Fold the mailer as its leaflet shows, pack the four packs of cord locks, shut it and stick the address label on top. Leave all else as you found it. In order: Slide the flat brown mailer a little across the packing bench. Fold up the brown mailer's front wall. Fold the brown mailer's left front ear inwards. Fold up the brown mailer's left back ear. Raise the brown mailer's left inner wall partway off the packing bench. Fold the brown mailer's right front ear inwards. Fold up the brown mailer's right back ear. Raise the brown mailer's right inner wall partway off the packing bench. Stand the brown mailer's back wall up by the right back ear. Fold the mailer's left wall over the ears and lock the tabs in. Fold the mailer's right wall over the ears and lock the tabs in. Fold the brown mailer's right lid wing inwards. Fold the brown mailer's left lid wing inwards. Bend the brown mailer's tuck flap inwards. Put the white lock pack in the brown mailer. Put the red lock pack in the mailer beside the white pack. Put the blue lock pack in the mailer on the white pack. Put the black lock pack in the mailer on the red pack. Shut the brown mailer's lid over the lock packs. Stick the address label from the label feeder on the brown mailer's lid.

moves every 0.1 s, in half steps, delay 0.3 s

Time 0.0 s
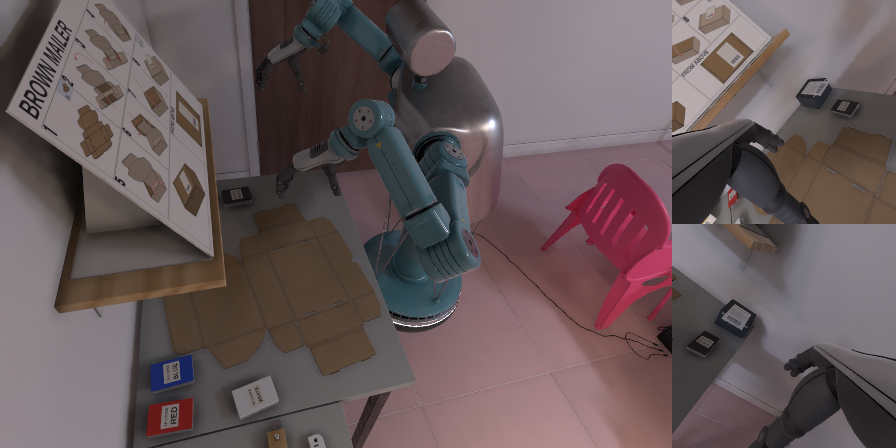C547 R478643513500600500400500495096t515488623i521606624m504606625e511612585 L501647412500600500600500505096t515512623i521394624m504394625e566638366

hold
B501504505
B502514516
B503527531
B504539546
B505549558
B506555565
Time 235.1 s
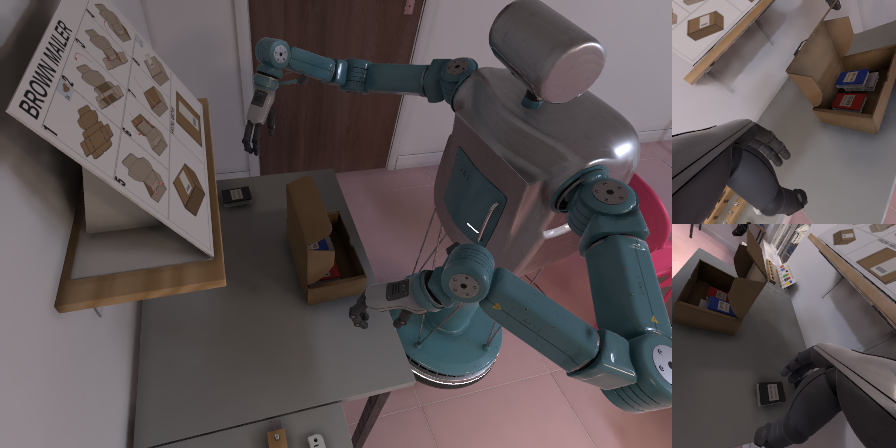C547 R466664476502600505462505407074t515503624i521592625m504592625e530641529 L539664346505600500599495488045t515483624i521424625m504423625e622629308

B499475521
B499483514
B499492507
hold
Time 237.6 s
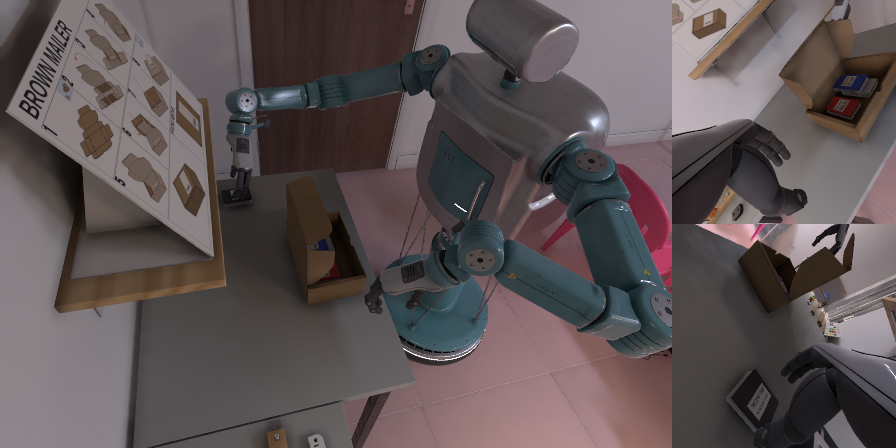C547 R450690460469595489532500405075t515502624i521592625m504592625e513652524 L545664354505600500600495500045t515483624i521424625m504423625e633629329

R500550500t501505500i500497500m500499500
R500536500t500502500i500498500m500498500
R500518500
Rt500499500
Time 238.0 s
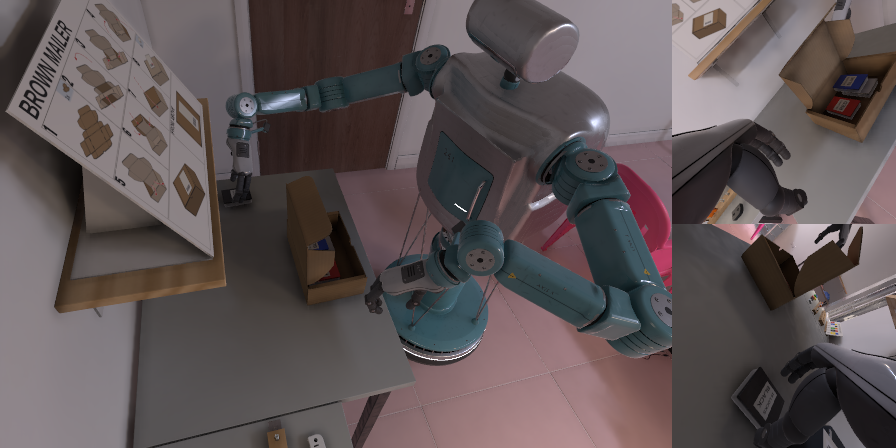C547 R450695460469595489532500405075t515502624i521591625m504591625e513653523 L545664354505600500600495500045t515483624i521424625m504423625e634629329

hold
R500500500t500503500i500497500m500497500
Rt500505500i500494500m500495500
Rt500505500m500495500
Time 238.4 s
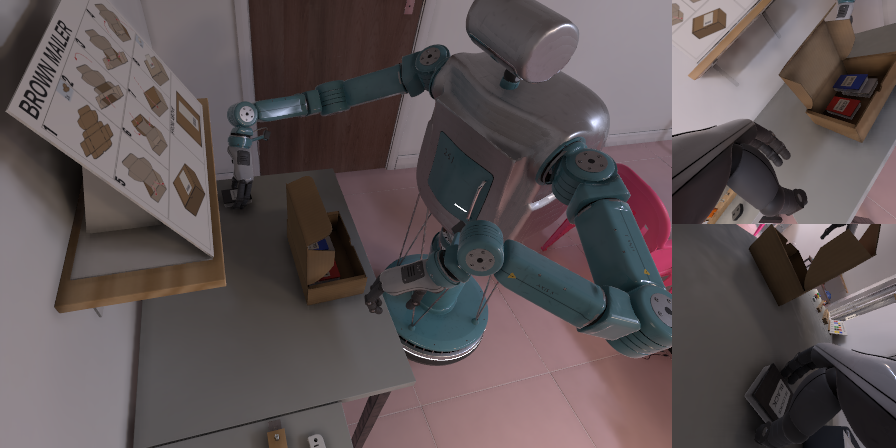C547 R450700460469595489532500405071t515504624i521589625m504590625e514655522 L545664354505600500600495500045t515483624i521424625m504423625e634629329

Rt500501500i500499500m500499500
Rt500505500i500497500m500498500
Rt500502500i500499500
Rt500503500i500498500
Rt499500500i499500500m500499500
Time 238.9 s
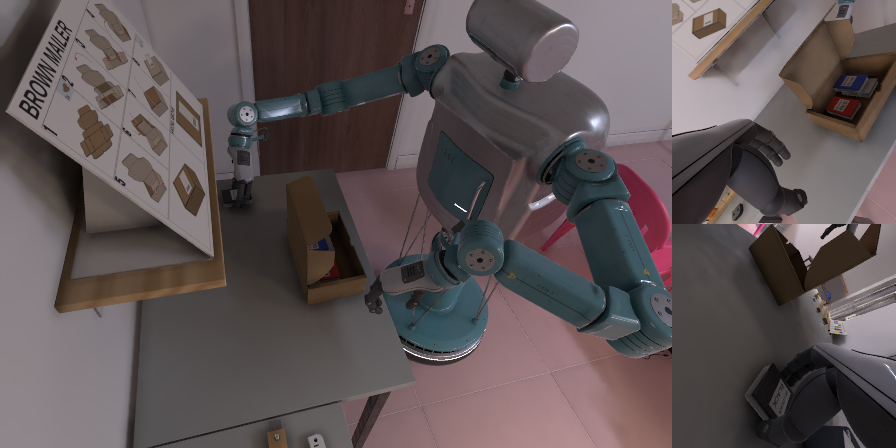C547 R450700460469595489532500405061t515508624i521584625m504585625e514655522 L545664354505600500600495500045t515483624i521424625m504423625e633629329

Rt500502500i500497500m500497500
Rt500505500i500495500m500495500
Rm500495500
Rt500504500i500496500m500495500
Rt500503500i500498500m500499500
Rt500507499i500497499m500499499
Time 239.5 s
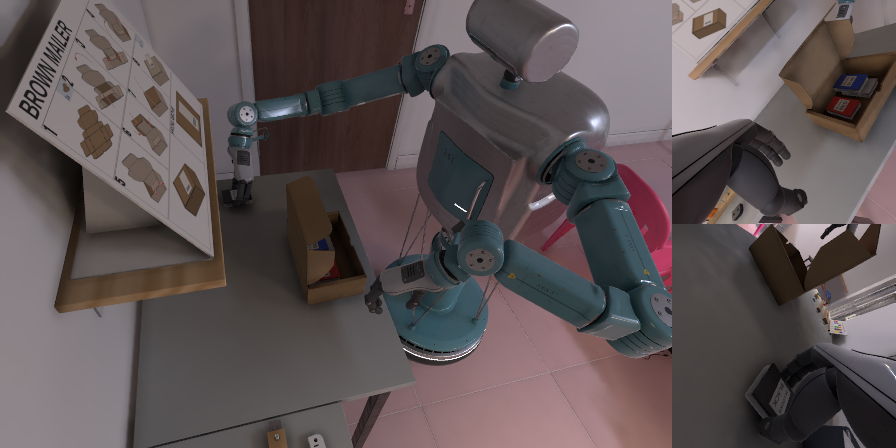C547 R450700460469595489532500405053t515513624i521580625m504581626e514655522 L545664354505600500600495500045t515483624i521424625m504423625e633629329

Rt501511499i500495500m500498499
hold
Rt500511499i500492499m500495499
Rm500494499
hold
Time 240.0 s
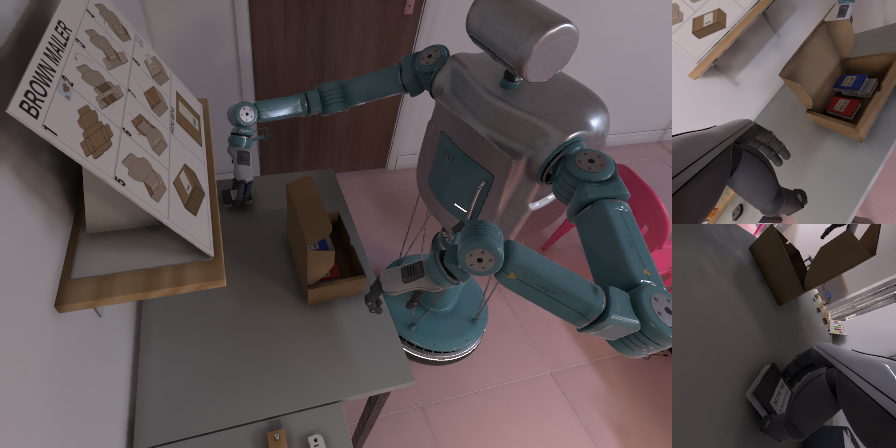C547 R450700460469595489532500405049t515515624i521578625m504580625e514655522 L545664354505600500600495500045t515483624i521424625m504423625e633629329

hold
R500498500
R500484500
R500466500
R500440500
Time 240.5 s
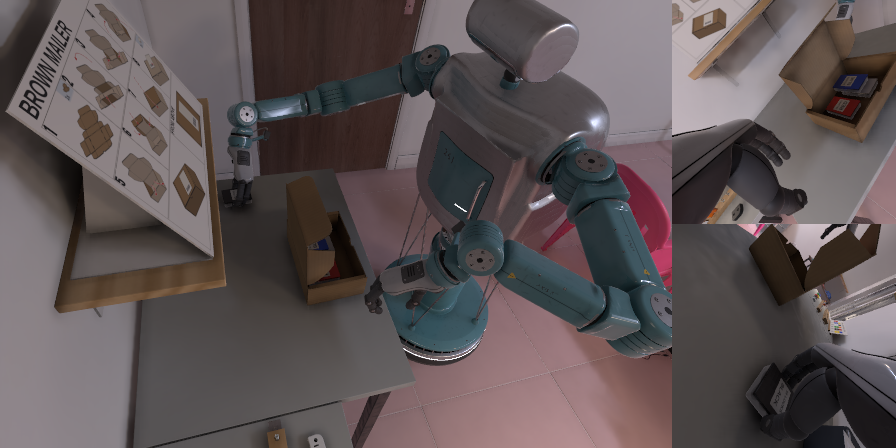C547 R450700460469595489532500405048t515515624i521577625m504579625e514655522 L545664354505600500600495500045t515483624i521424625m504423625e633629329

R500424500
R500446500
R500480500
hold
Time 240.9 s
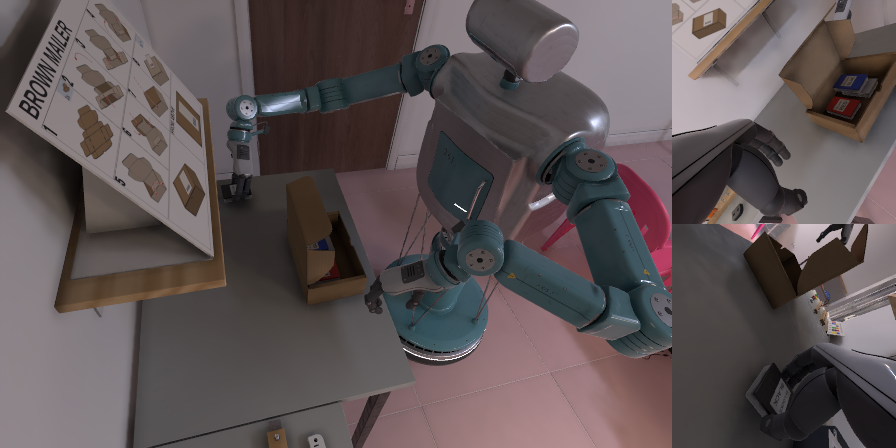C547 R450693460469595490532500405048t515515624i521577625m504579625e513653523 L545664354505600500600495500045t515483624i521424625m504423625e633629329

hold
hold
hold
R501500498
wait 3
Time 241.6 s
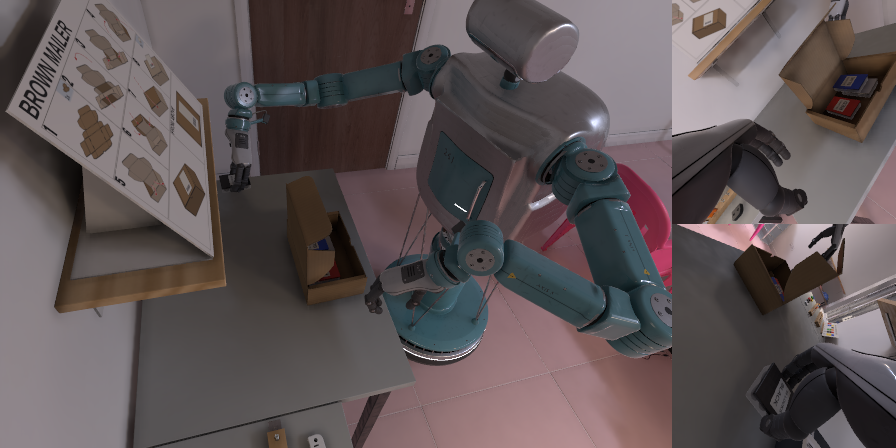C547 R450686460469595489532500405048t515515624i521577625m504579625e512651524 L545664354505600500600495500045t515483624i521424625m504423625e633629329

R536478494
R574456488501500498500e513502552
R595456485
R599470485501500496500
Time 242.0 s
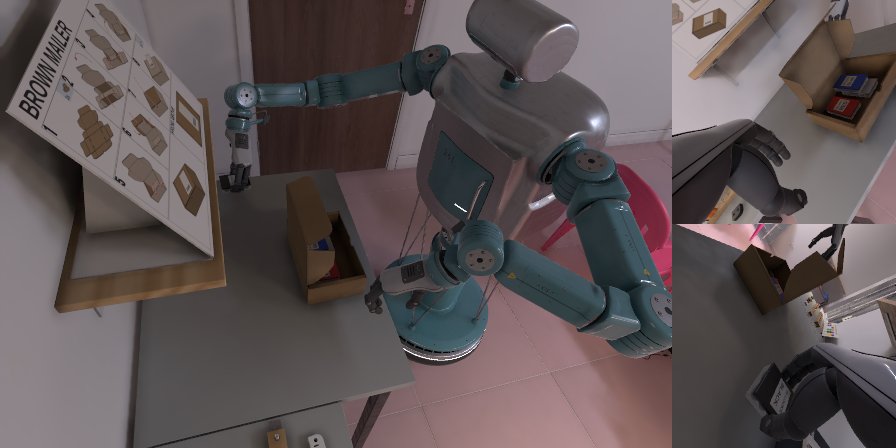C547 R450686459469595490532500405048t515515624i521577625m504579625e512651524 L545664354505600500600495500045t515483624i521424625m504423625e633629329

R602484483
R603490484499502497500
R604496482499502497500
R604500482501502496500
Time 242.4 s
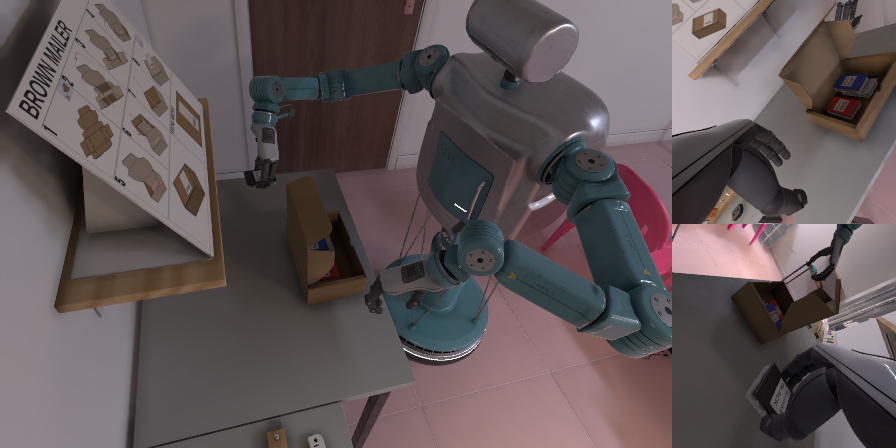C547 R470678456470595491531500405048t515515624i521577625m504579625e516652534 L545664354505600501600495500045t515483624i521424625m504423625e634629329

R604502482
R601500479501500496500
R589500466
R574500448499500497500
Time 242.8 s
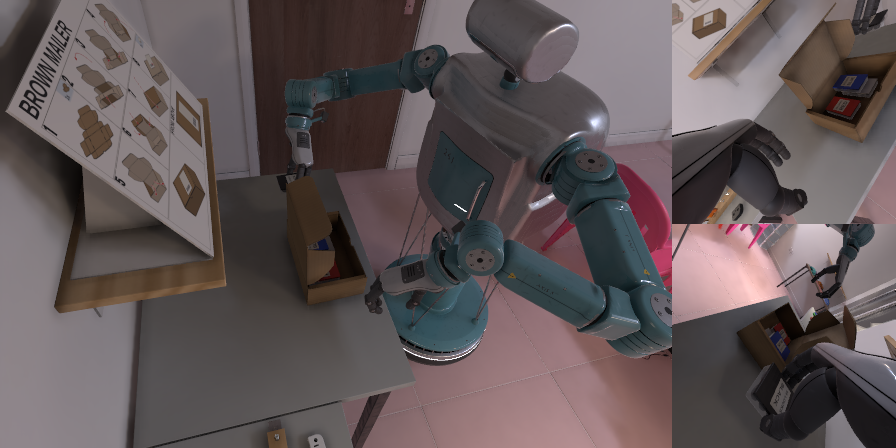C547 R492677452471595491530500405048t515515624i521577625m504579625e520654541 L545664354505600501600495500045t515483624i521424625m504423625e634629329

R552498425498500499500
R535498408499500502500
R528500399499500502500
R528500398
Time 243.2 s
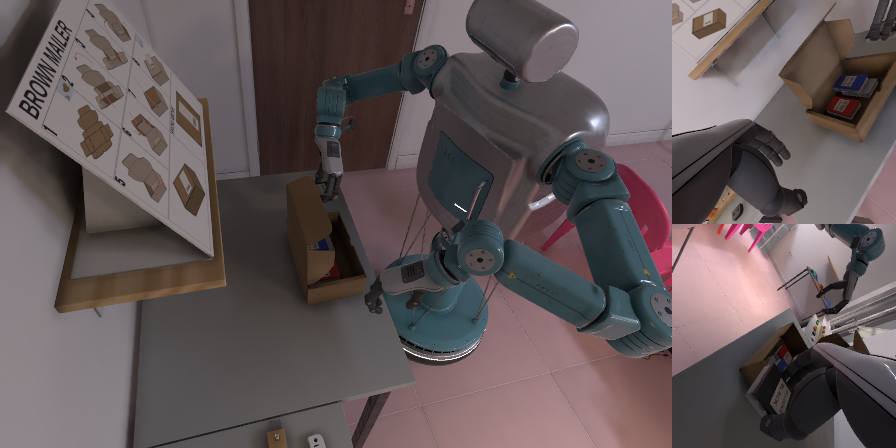C547 R510678444472596492530500404048t515515624i521577625m504579625e520657537 L545664354505600500600495500045t515483624i521424625m504423625e633629329

R528500398499500502500
R528500399499500504500
R527502401
R520506407497500503500
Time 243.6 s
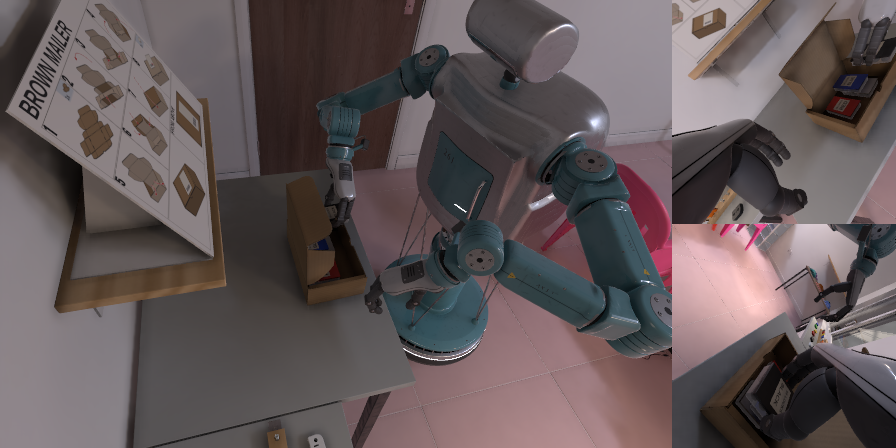C547 R516677422471595492529500404048t515515624i521577625m504579625e517661516 L545664354505600500600495500045t515483624i521424625m504423625e633629329

R500524430
R478546456
R468562478
R472566490
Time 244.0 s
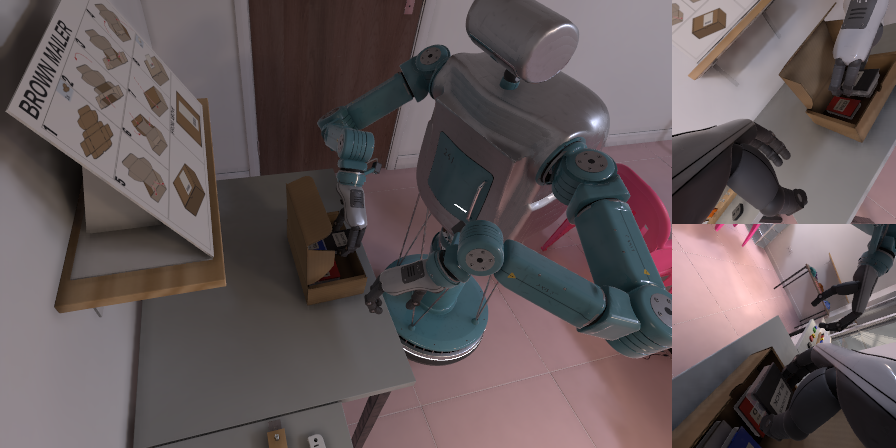C547 R521679402469595491529500404048t515515624i521577625m504579625e518661495 L545664354505600500600495500045t515483624i521424625m504423625e633629329

R484554498
R494536500
R500516500
hold
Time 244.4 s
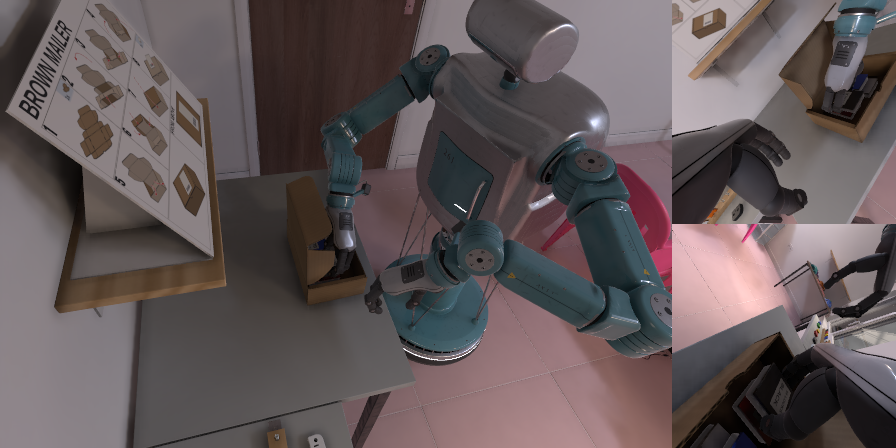C547 R515691397469595491529500404048t515515624i521577625m504579625e521664492 L545664354505600500600495500045t515483624i521424625m504423625e633629329

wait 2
Rt500506500i500497500m500498500
Rt500499500i500499500m500499500
Ri500501500m500501500
Rt500499500i500502500m500502500
Rt500499500i500503500m500503500
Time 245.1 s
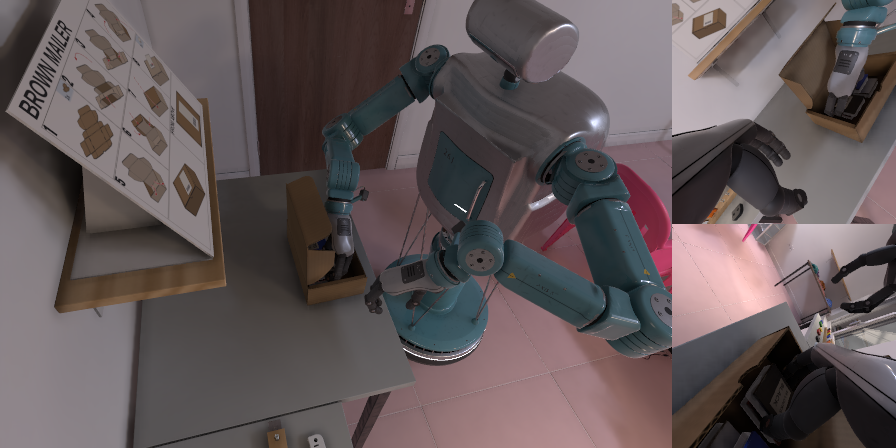C547 R515694397469595490529500404049t515514625i521578625m504579625e522666493 L545664354505600500600495500045t515483624i521424625m504423625e634629329

Rt500498500i500503500m500503500
Rt500496500i500505500m500504500
hold
hold
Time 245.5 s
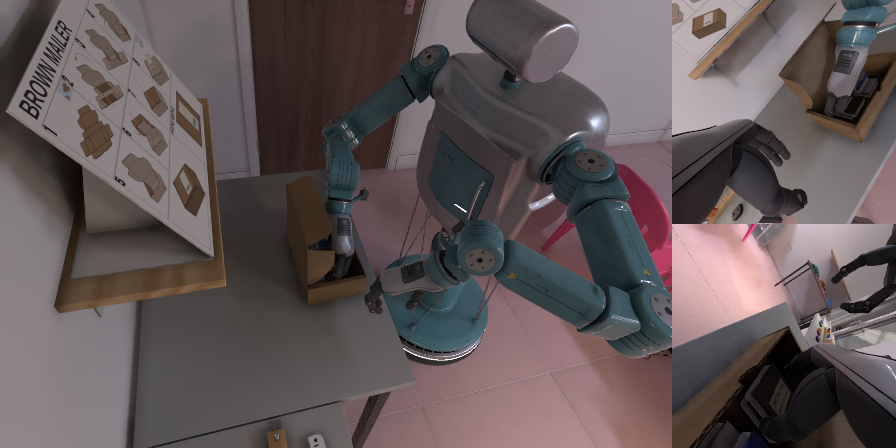C547 R515694397469595490529500404054t515512625i521580625m504582625e522666493 L545664354505600500600495500045t515483624i521424625m504423625e634629329

hold
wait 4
R500488500
R500466500
R511444504
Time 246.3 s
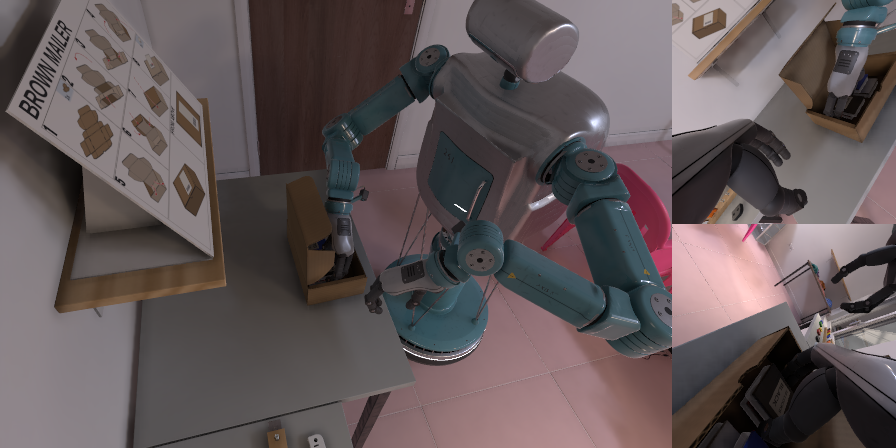C547 R515694397469595490529500404061t515509625i521584625m504585625e522666493 L545664354505600500600495500045t515483624i521424625m504423625e633629329

R535426510
R538432531i500501500
R517456559
R494480583501500498500t500498500i500502500m500502500
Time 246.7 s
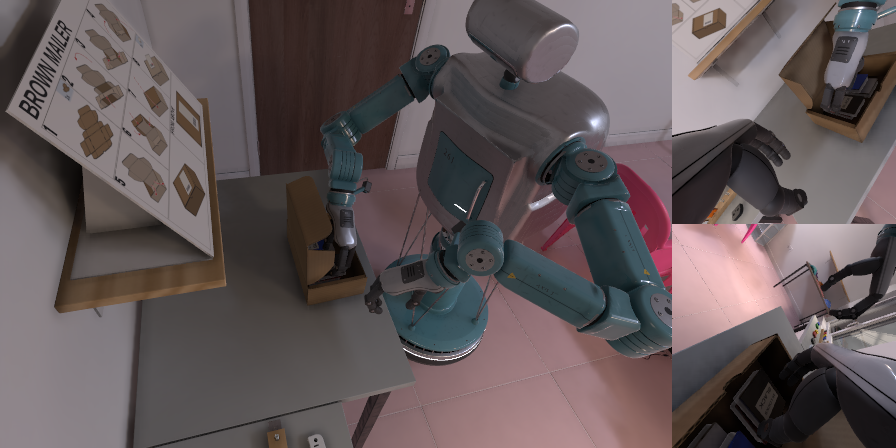C547 R517686398469595490529500404061t515509625i521584625m504585625e521664492 L545664354505600500600495500045t515483624i521424625m504423625e633629329

R478494596501500496500
R472500601t500498500i500502500m500503500
R470502602503500497500
R469500604t500498500i500502500m501502500
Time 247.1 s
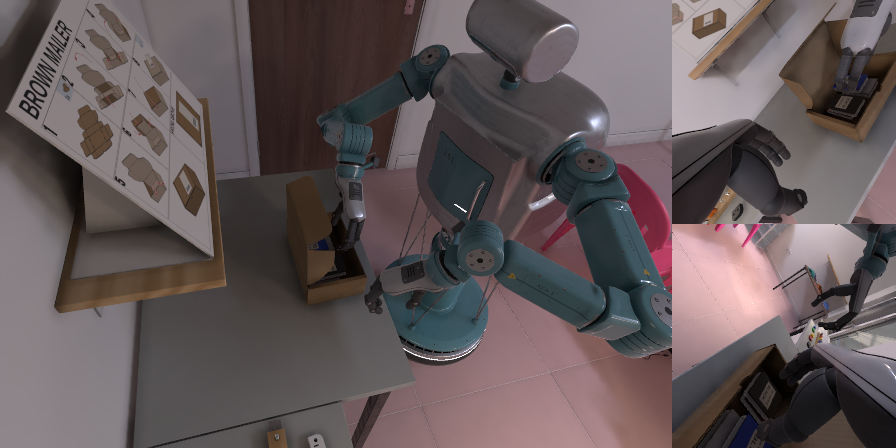C547 R520677411469595490529499404063t515508625i521586625m504586625e518662500 L545664354505600501600495500045t515483624i521424625m504423625e634629329

R471500604501500496500
R472500596501504496500t500498500i500502500m500501500
R472496584502512494500
R475492563501524492500t500502500i500498500m500499500
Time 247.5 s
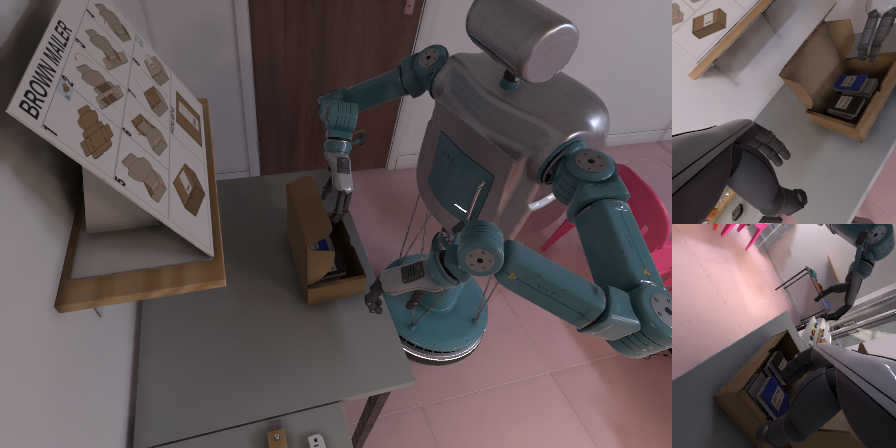C547 R513677433471595491529500404068t515506625i521588625m504588625e517661522 L545664354505600501600495500045t515483624i521424625m504423625e634629329

R478486543500538489500t501506500i499495500m500498500
R479482529498548489500t500503500i500496500m500496500
R480480520498554487500t500502500i500498500m500498500
R481480519498554487500i500498500m500498500
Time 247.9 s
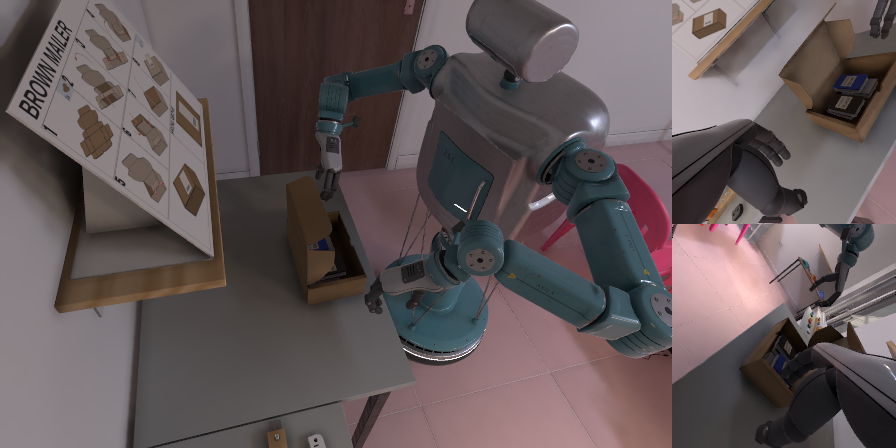C547 R508676450475597494517499401068t515506625i521588625m504589625e521657540 L545664354505600501600495500045t515483624i521424625m504423625e634629329

R481480519498554487500
R481478519498554487500t500505500i500496500m500498500
R479478518498554487500t500504500i500497500m500496500
R479480518498556487500t500504500i500496500m500495500
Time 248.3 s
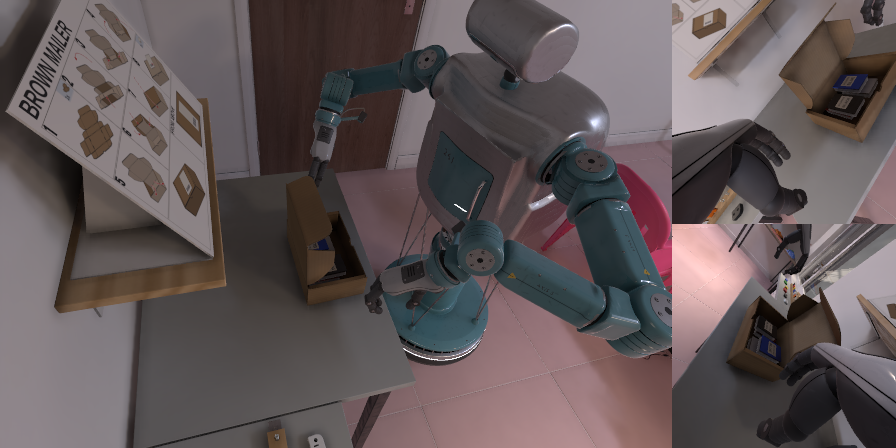C547 R504672455484599501478497402061t515509625i521584625m504586625e522655543 L545664354505600500600495500045t515483624i521424625m504423625e634629329

R481480519498556489500t500499500i500499500m500499500
R481480519498554489500t500504500i500496500m500499500
R480480520498554487500t500501500i500498500m500497500
R483484517498542489500i500499500m500499500e488484492
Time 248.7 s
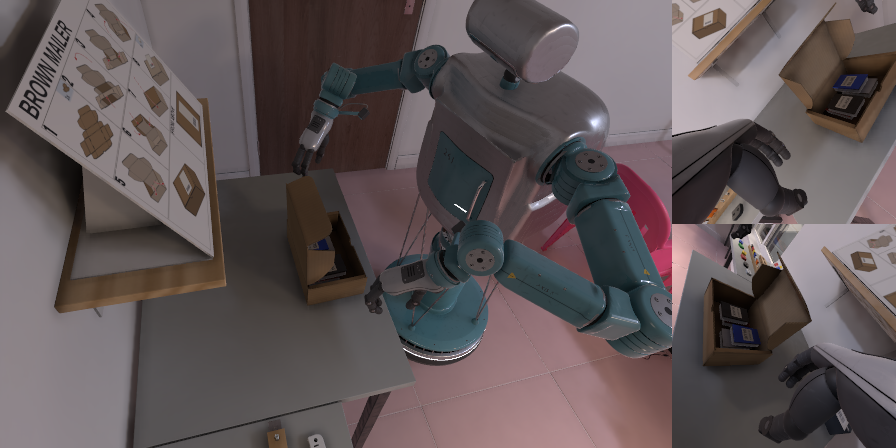C547 R500668459495600504441500419053t515513625i521580625m504581625e520654541 L545664354505600500600495500045t515483624i521424625m504423625e634629329

R493492508499522496500t500505499i500496499m500497499
Rt500501500i500499500m500499500
R501500498500500500500t500504500i500497500m500498500
Rt499500500i500501500
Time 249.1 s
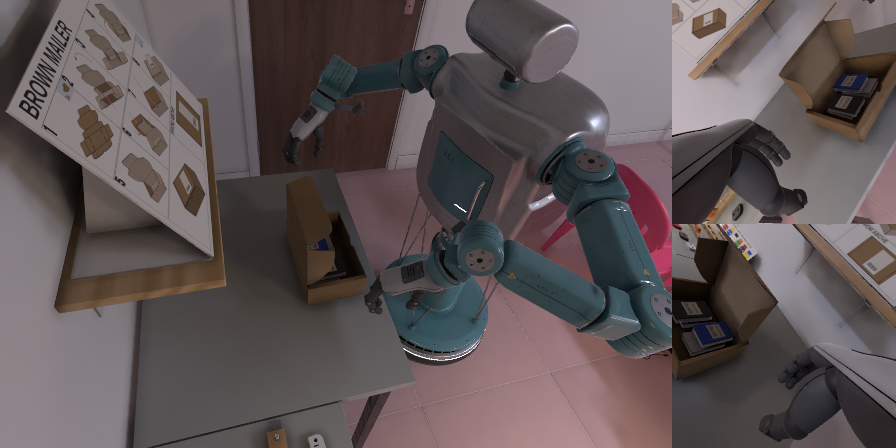C547 R497664463504600503418505443050t515514625i521578625m504580625e518652538 L545664354505600500600495500045t515483624i521424625m504423625e633629329

Rt500501500i500501500 L483486507503496499500
Rt500499500m500499500 L452464515509492499500
L426446522511488500500i500499500
L419440524511486498500
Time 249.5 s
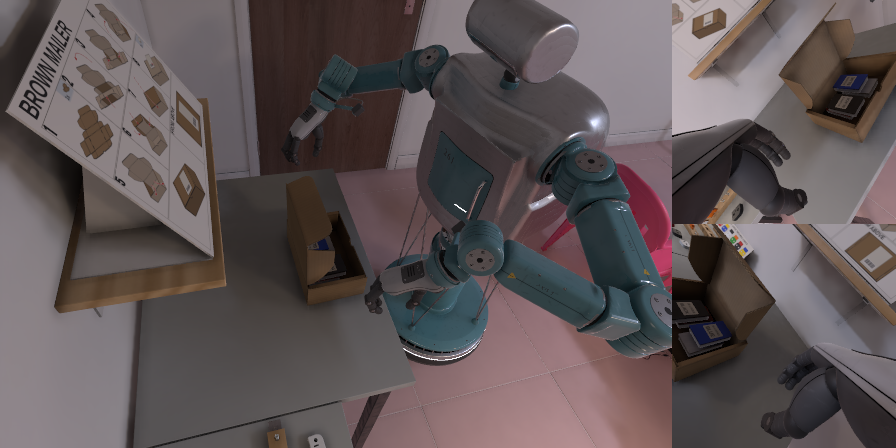C547 R497664462504600503417505444045t515517624i521576625m504578625e517652538 L545664354505600501600495500045t515483624i521424625m504423625e633629329

L421440525513486498500
L423440525513486498500
L424444528511488500500t500501500m500499500
L426448533511488500500
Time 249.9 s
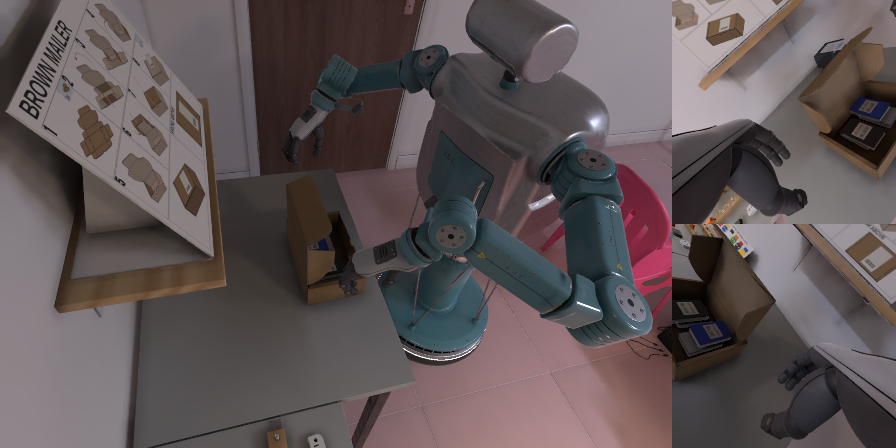C547 R497664462504600503417505444045t515517624i521577625m504577625e517652538 L530653359506599510599493509046t515483624i521423625m504423625e618627331

L433458544511488500500
L441470557511488500500e439474540
L447484570511488500500e445478540
L454496581509488499500
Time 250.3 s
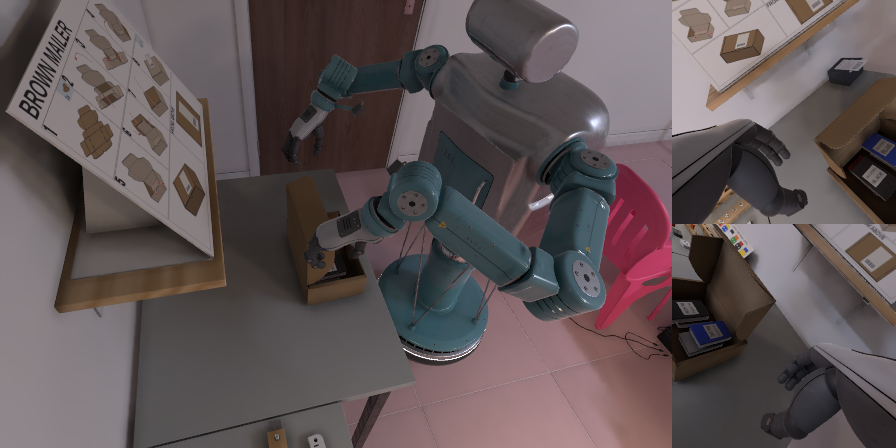C547 R497664462504600503417505444045t515517624i521577625m504577625e517652538 L514641366506598519598490517047t515484624i521423625m504422625e600622338

L459504590509490499500
L461506592509490499500
L468514578509492499500
L479530552506494500500
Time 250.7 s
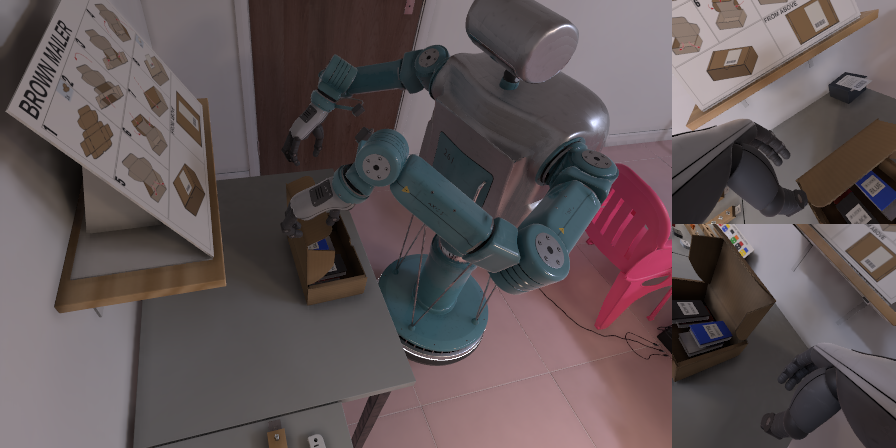C547 R497664462504600503417505444045t515517624i521577625m504577625e517652538 L503638382506596527596487524047t515484624i521423625m504422625e587617347

L489532526
L496518511
hold
hold
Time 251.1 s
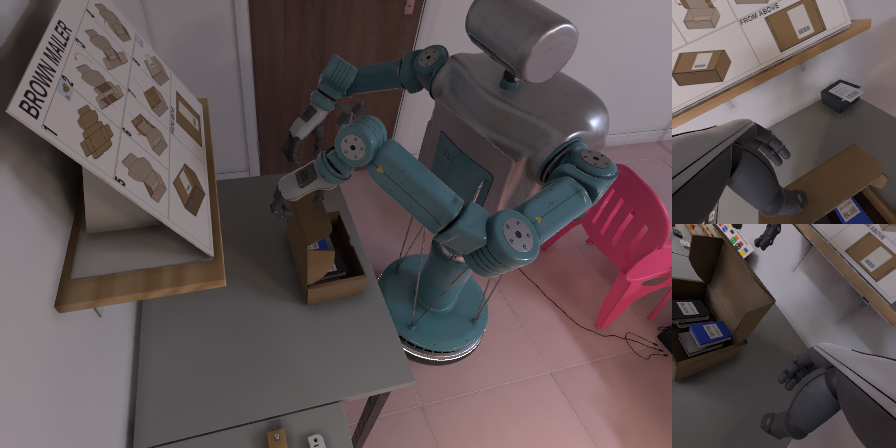C547 R497664463504600503417505444045t515517624i521577625m504577625e517652538 L497643396505595532595485529047t515484624i521423625m504422625e579619356

hold
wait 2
L501498498
hold
hold
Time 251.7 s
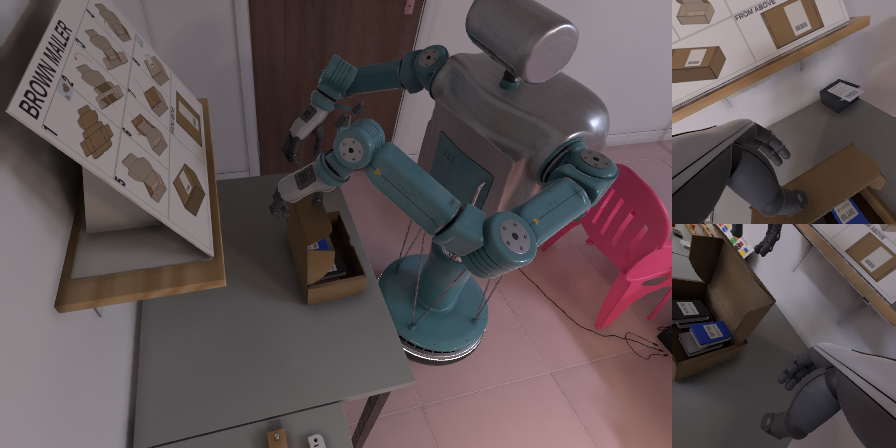C547 R497664462504600503417505444045t515517624i521577625m504577625e517652538 L497644397505594532595485529047t515484624i521423625m504422625e579620356

hold
L504518501
L511536506t500499500i500501500m500502500
L519542507t500496500i500502500m500501500
L523536508t500498500m500501500
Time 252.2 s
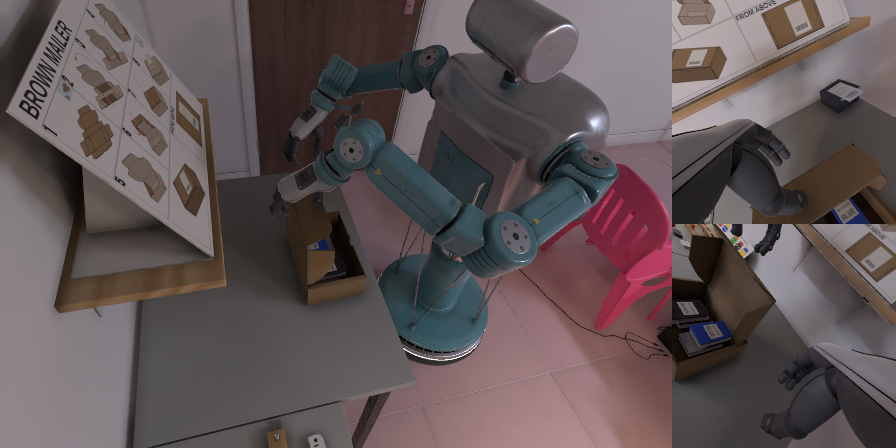C547 R497664462504600503417505444045t515517624i521577625m504577625e517652538 L497644397505594532595485529047t515484624i521423625m504422625e579620356

L521532506499500504500t500498500i500501500
L518528504497500508500t500494500i500504500m500502500e519516481
L514526503496500511500t500489498i500507499m500504499e522514480
L515524505496500516500t500489498m500504499
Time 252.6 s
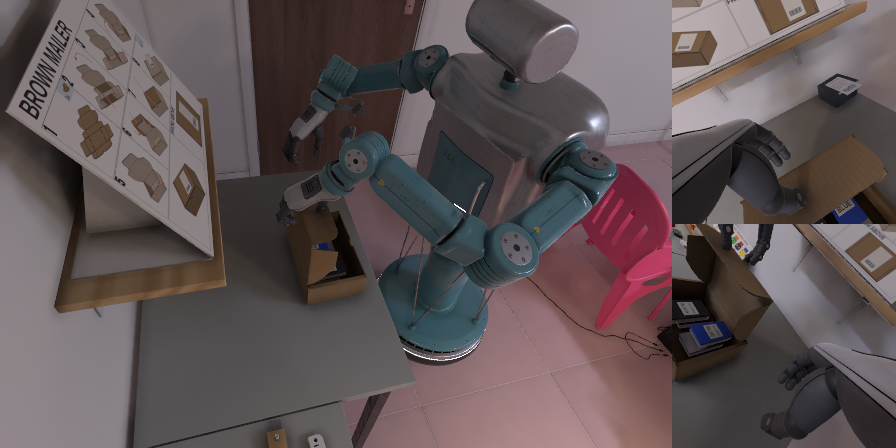C547 R497664462504600503417505444045t515517624i521577625m504577625e517652538 L500651398504595532595486529044t516482624i521424625m504423625e581625354

L530526511494500521500t500488498i500507499m500505500
L548528515490500528500t500496500i500503500m500503500
L556532516490500535500t500501501i500501501
L553538517490500535500t500501500i500501500
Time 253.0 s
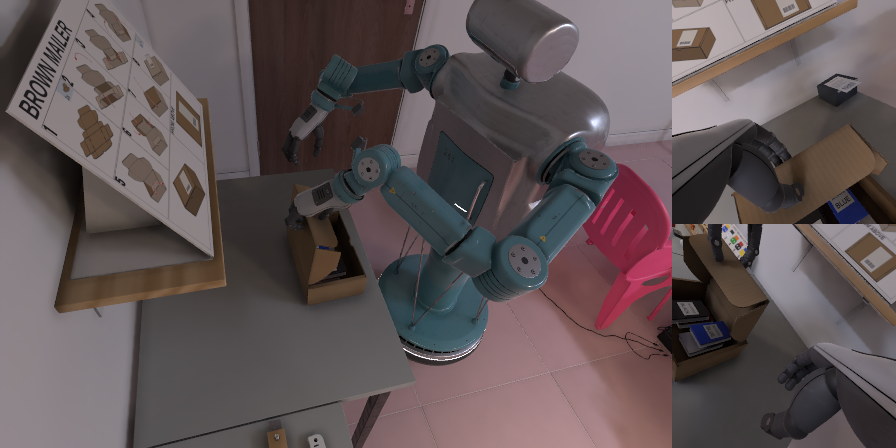C547 R497664462504600503417505444045t515517624i521577625m504577625e517652538 L503656399497595530595494529030t516474623i521430624m504427624e586629349

R500500500 L550542516490500535500i500501500
L544542514490500533500t500498499i500501499
L538542512491500531500
L530542511489500530500
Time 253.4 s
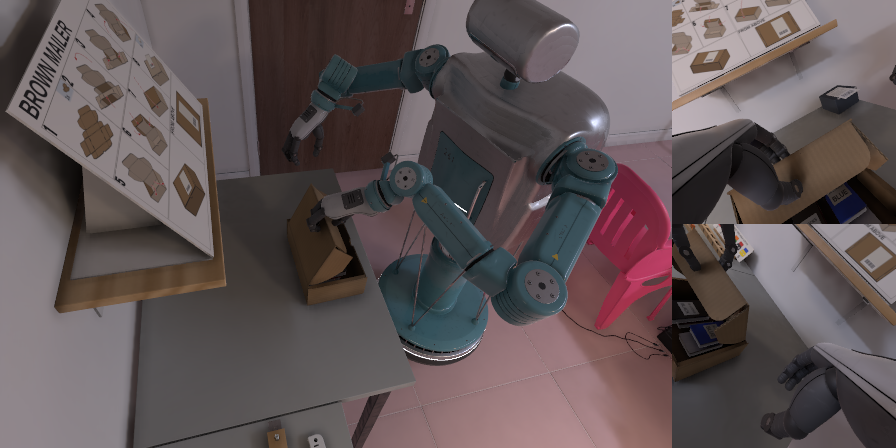C547 R497664462504600503417505444045t515517624i521577625m504577625e517652538 L513662402474594523594519529027t516472623i521431625m504429624e596637343

L524542509489500530500t499503501i500498501m500499501e537550503
L523542508491500531500t499497500i500501500m500500501
L521544506491500531500
L518542504491500531500t500496500m500502500
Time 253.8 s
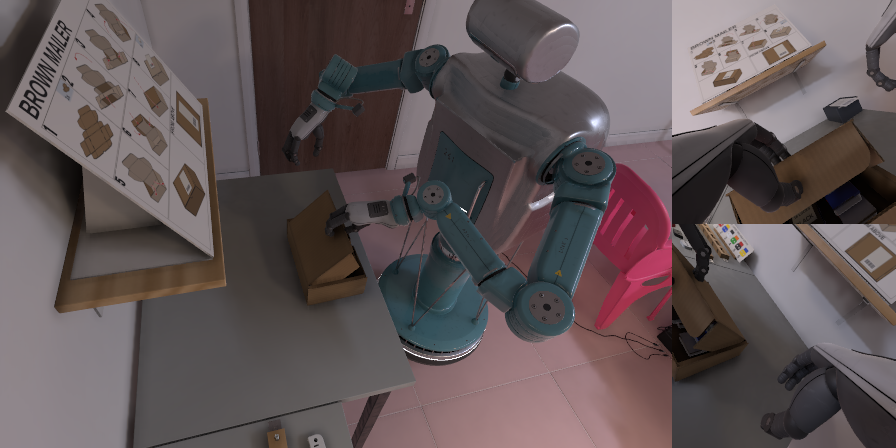C547 R497664463504600503417505444045t515517624i521577625m504577625e517652538 L521669404453587516587542527028t516473623i521431624m504429624e605649342

L509528503493500519500i500503500
Lm500503499
L498504499499500502500t500496499
Lt500495499
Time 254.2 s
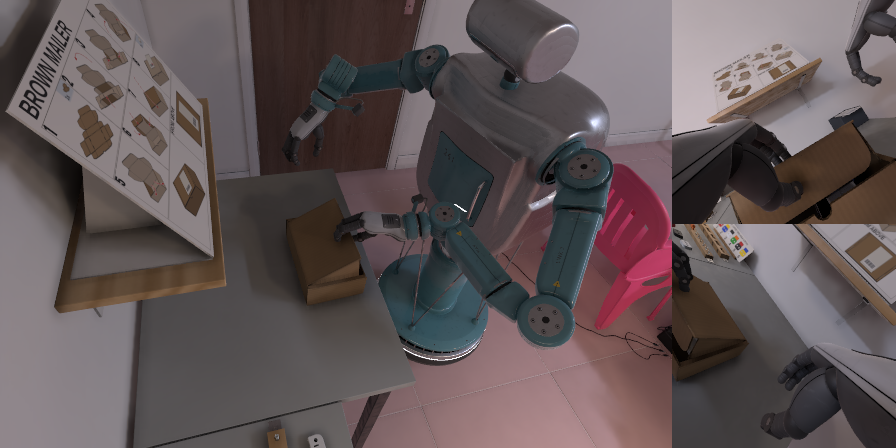C547 R497664463504600503417505444045t515517624i521577625m504577625e517652538 L525677406434575511575562523030t516474623i521430625m504427625e614659343

hold
L498502499501500498500t500497500i500501500m500502500
L500500500503498492500t500499500m500501500
L502500501505498487500t500501500i500499500m500499500
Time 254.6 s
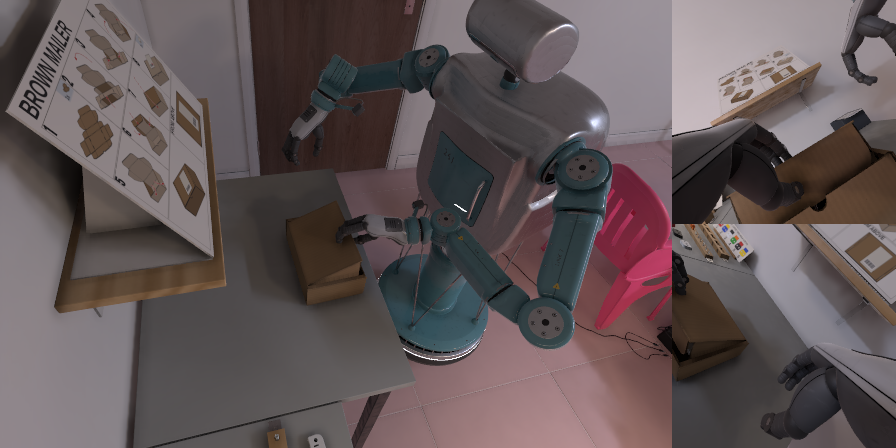C547 R497664463504600503417505444045t515517624i521577625m504577625e517652538 L525678406432572510573565522030t516474624i522430625m504428625e615661344

L501500503504500482500i500499500m500499500
L501500503504500482500t500499500i500501500m500501500e483478494
L501500503506500483500t500499500i500500499m500501500
L503500503507500481500t500502500i500498500m500499500
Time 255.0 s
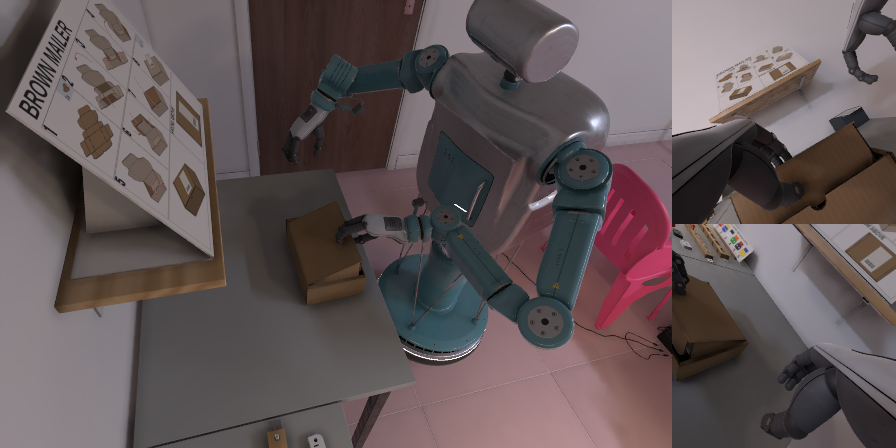C547 R497664463504600503417505444045t515517624i521577625m504577625e517652538 L525678406435576511576561524033t516476624i522430625m504426625e614660344

L505500504505500481500t500509500i500491500m500492499
L505500504504500482500t500504500i500497500m500498499
L506504502505500485500t500507500i500494500m500494499
L506510502505500487500i500498500m501498500
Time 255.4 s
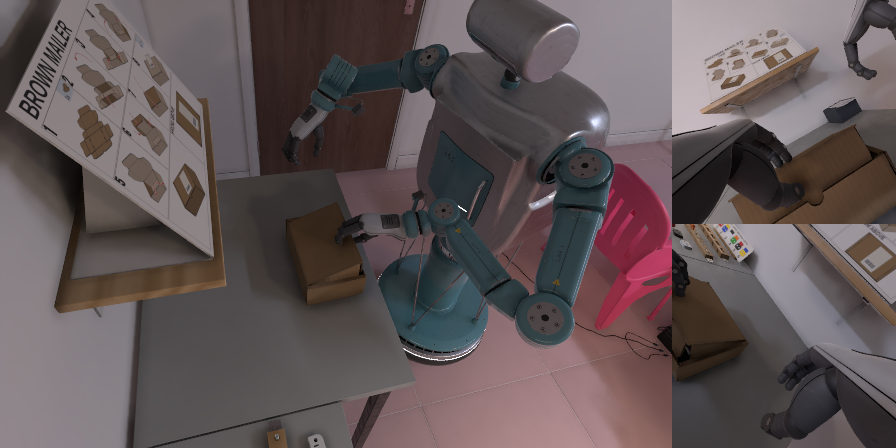C547 R497664462504600503417505444045t515517624i521577625m504577625e517651538 L526678406446583514583550526035t516476624i522429625m504424626e611656343

L508520503504500489500t500509500i500492500m501493500
L509526503503500492500m501494500
L508530503502500494500m500495500
L506528502502500494500
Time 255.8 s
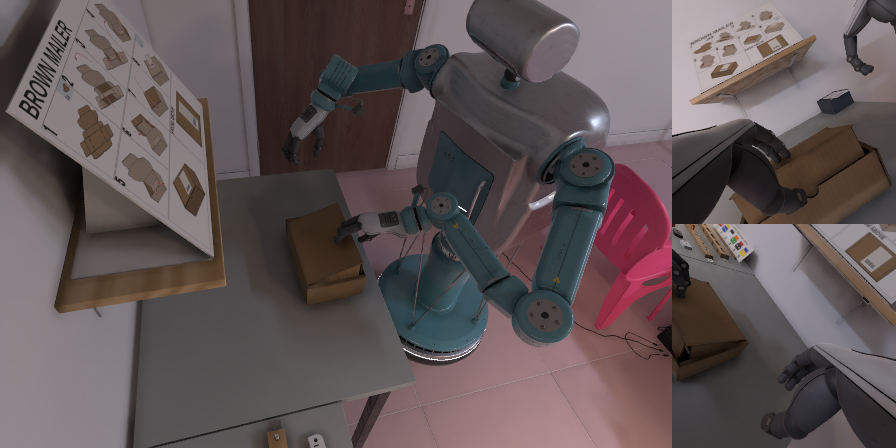C547 R497664463504600503417505444045t515517624i521577625m504577625e517651538 L528679407456588517588539528050t516484624i522422625m504416625e609654343

L504526501502500494500t500501500m499500501
L502526501m499501501e500502500
L500516500501500498500m499503501e498498499
L500506500501500498500m500504500e498498499
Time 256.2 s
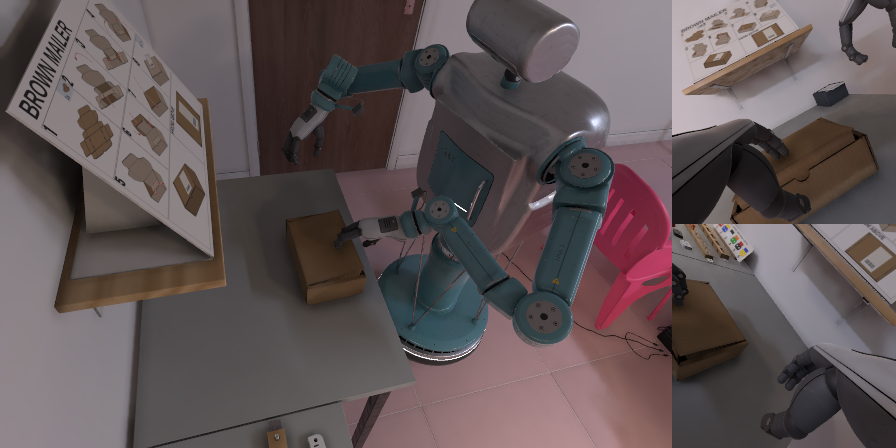C547 R497664463504600503417505444045t515517624i521577625m504577625e517651538 L530685408460590518589535528063t516490624i522416625m505410624e610656343

hold
Lm500505500
L500504500m499506500
hold
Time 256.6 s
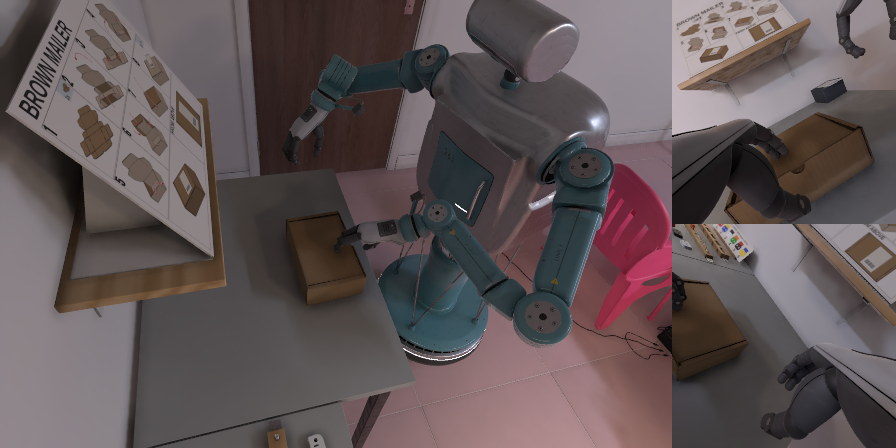C547 R497664463504600503417505444045t515517624i521577625m504577625e517651538 L530687408461590519590533528063t515491624i522416625m505409625e610656343

R493502502497500501500t500502500i500498500m500498500 L500502500501500496500m499507500
R456508503480498510500t500504500m500499500 L498496499504500484500m499508500
R414514509461498520500t500502500m500498500 L496486499508500471500
R393518515453496525500t500502500m500499500 L496482499511500464500m499508500
R391518514452496527500t500505499i500497500m500498500 L497480497511500464500
R392518512449498529500t500503500i500496500m500496500 L494478498512500466500
